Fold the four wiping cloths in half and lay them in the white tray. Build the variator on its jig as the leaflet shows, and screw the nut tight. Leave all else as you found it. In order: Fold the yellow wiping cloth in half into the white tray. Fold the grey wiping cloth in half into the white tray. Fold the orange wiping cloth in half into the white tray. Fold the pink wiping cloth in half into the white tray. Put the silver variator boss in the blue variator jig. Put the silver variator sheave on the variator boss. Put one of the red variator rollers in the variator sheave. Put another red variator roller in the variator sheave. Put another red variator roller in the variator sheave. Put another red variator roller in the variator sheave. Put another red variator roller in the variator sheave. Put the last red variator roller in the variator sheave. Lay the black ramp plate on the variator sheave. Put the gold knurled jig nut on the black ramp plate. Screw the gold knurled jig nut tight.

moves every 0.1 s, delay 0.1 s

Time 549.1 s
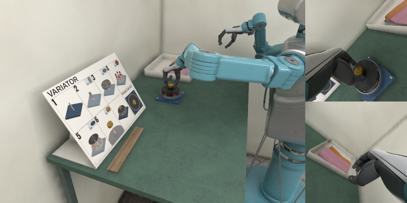C530 R607588576471594519422465552024t515527624i521566625m504566625e678606584 L522620504499600500587500451016t515475624i515433625m507455569e541561419

Lt494488498i506511497
Lt494487498i506512497
Lt494486498i505513497
Lt496485499i504513498
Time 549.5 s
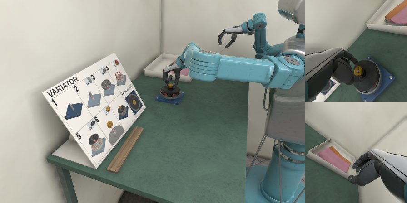C530 R607588576471594519422465552024t515527624i521566625m504566625e678606584 L522620504499600500587500451013t507474624i524435625m507455569e541561419

Lt498485499i501513498
Lt496496500i504503500
Lt495500500i504499500
Lt496502500i504497500
